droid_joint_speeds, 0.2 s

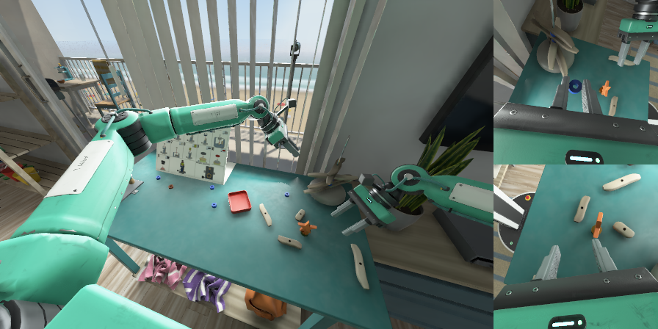R joints 99 53 -107 107 -53 63 -74, 533 -166 142, -24 55 -80, 91 42 1, 52. L joints 99 32 -92 86 -58 54 -35, 694 6 274, 9 -71 -70, -99 -13 1, 21. Torso joints 554. Base. Head 17 36. Camera 166 25 600, 76 24 -61, 29 -96 -1

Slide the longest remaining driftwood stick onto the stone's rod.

[-0.13, -0.10, 0.06, -0.24, 0.03, 0.49, -0.71, 0.52, 0.16, -0.53, -0.04, -0.48, -0.11, -0.08, 0.40, 1.00, 0.001, 0.000, 0.000, 0.00, 0.00, 0.00]
